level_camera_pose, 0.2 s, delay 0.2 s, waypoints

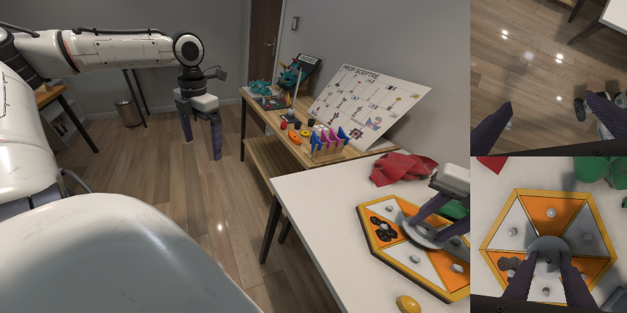R 477 405 205, 0 100 0, 66 0 -75, 40. L -102 314 425, 0 100 0, 74 0 -67, 128. Base. Camera 466, 0 64 77, 100 0 0
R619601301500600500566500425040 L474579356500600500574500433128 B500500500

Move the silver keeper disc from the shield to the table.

R610591304500600500566500425001 L474578356
